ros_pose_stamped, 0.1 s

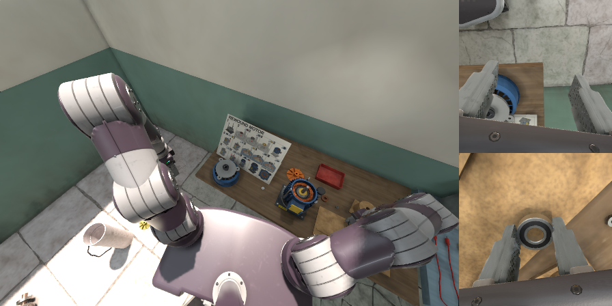R 328 -553 49, 0 -1 -100, 82 57 0, 38. L 269 376 298, 0 0 -100, 47 88 0, 80. Base. Camera 11 17 914, 55 16 -82, 27 -96 0
right_pose: {position: {x: 0.3282, y: -0.5525, z: 0.0485}, orientation: {x: 0.463, y: 0.886, z: -0.003, w: 0.002}}
right_gripper: {position: 0.0381}
left_pose: {position: {x: 0.2695, y: 0.3763, z: 0.2979}, orientation: {x: 0.243, y: 0.970, z: 0.002, w: 0.002}}
left_gripper: {position: 0.0800}
base: {forward: 0.0000, left: 0.0000, turn_left: 0.000}

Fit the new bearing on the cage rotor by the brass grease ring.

right_pose: {position: {x: 0.3338, y: -0.5261, z: 0.0882}, orientation: {x: 0.463, y: 0.886, z: -0.002, w: 0.001}}
right_gripper: {position: 0.0292}
left_pose: {position: {x: 0.2694, y: 0.3766, z: 0.2978}, orientation: {x: 0.243, y: 0.970, z: 0.001, w: 0.002}}
